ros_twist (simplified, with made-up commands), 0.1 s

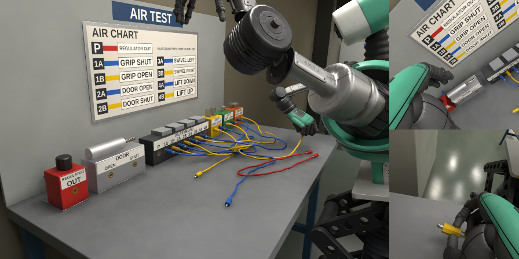R 294 -318 55, -8 -38 -92, -97 23 -1, 2, tips 18 34 106, 18 57 107, 7 45 63, -10 43 56, -22 42 51. L 469 238 488, 0 0 -100, -100 0 0, 96, tips 15 12 123, 21 -106 124, 4 -106 125, -13 -107 122, -28 -104 102. Base. Camera 35 917 404, 54 -80 -27, -83 -56 0

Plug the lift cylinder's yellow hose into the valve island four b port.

right_twist: {linear: {x: 0.144, y: -0.004, z: 0.070}, angular: {x: 0.04, y: -0.09, z: 0.69}}
right_gripper: {position: 0.000}
right_thumb: {thumb_x: 0.000, thumb_y: 0.000, thumb_z: 0.000}
right_index: {index_x: 0.000, index_y: 0.000, index_z: 0.000}
right_middle: {middle_x: 0.000, middle_y: 0.000, middle_z: 0.000}
right_ring: {ring_x: 0.000, ring_y: 0.000, ring_z: 0.000}
right_little: {little_x: 0.000, little_y: 0.000, little_z: 0.000}
left_twist: {linear: {x: 0.000, y: 0.000, z: 0.000}, angular: {x: 0.00, y: 0.00, z: 0.00}}
left_gripper: {position: 0.096}
left_thumb: {thumb_x: 0.000, thumb_y: 0.000, thumb_z: 0.000}
left_index: {index_x: 0.000, index_y: 0.000, index_z: 0.000}
left_middle: {middle_x: 0.000, middle_y: 0.000, middle_z: 0.000}
left_ring: {ring_x: 0.000, ring_y: 0.000, ring_z: 0.000}
left_little: {little_x: 0.000, little_y: 0.000, little_z: 0.000}
cmd_vel: {linear: {x: 0.000, y: 0.000}, angular: {z: 0.00}}
